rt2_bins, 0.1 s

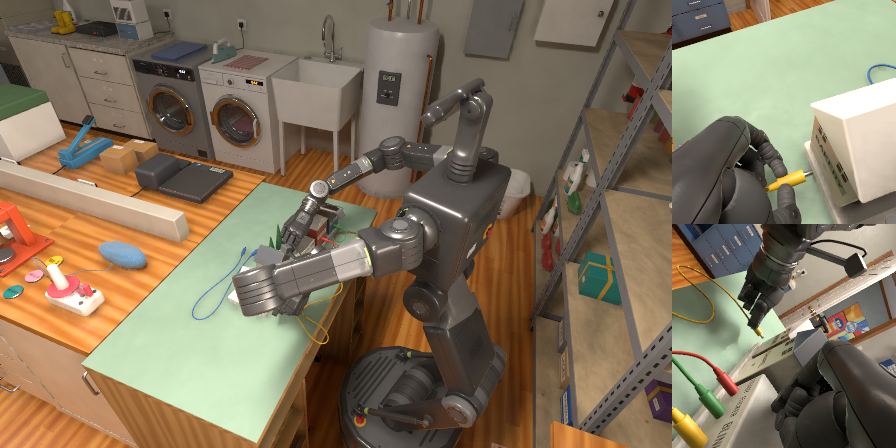R 427 172 956, 17 45 -88, -41 84 35, 0, tips 21 44 80, 17 50 125, 6 44 74, -10 40 66, -23 39 60. L 325 327 899, 50 -9 -86, 18 -96 21, 1, tips 18 -35 106, 19 -56 108, 7 -45 63, -10 -43 56, -22 -42 51. Base. Camera -291 849 1865, 48 -61 -63, -78 -63 2

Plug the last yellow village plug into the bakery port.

0 128 128 128 128 128 128 255 128 128 128 128 127 128 128 128 128 128 128 128 128 128 128 128 128 128 128 128 128 255 128 128 128 128 128 128 128 128 128 128 128 128 128 128 128 128 128 128
